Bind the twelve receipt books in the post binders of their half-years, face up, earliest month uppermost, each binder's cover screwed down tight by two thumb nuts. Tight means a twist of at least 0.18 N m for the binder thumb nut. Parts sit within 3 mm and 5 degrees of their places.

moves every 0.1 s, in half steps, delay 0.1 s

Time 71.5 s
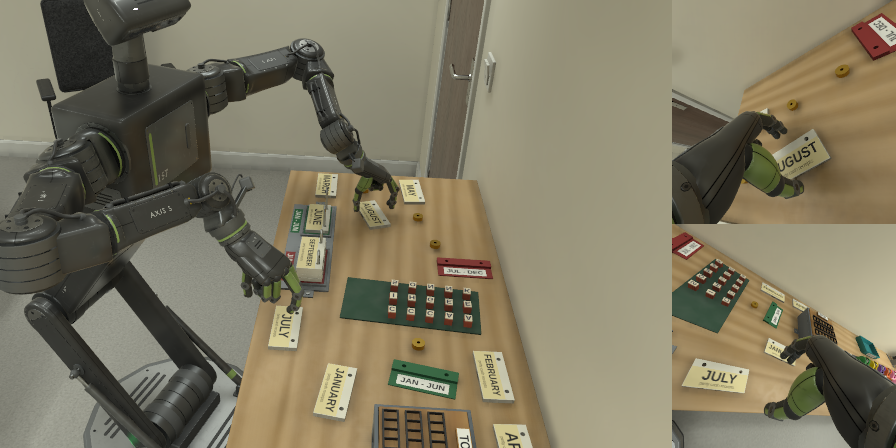C533 R473684464500600500593500463072t515503625i524590626m507590625r490540566l478539559e398628417 L528711592500600500405500469077t515499624i524408625m506407625r490460566l479461559e479639653

hold
L498496498
L498496496
hold
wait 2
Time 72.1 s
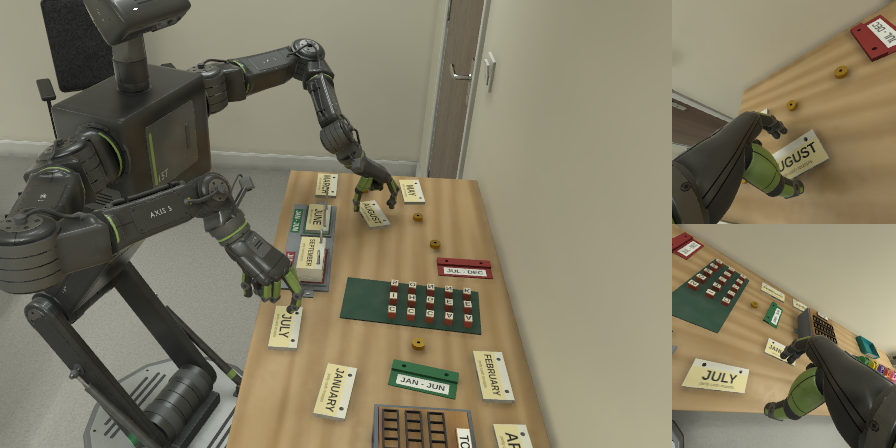C533 R473684464500600500593500463072t515503625i524590626m507590625r490540566l478539559e398628417 L528711591500600500405500469077t515499624i524408625m506407625r490460566l479461559e480639653

L498506502t500497500i500501500m500501500e502496496
L498514502500502498500t501492501i500504501m500503500r500500499l500500499
L500520502t500497500i500501500m500501500r500499500l500500501
L498524502t500493500i500504500m500504500r500499499l500500499
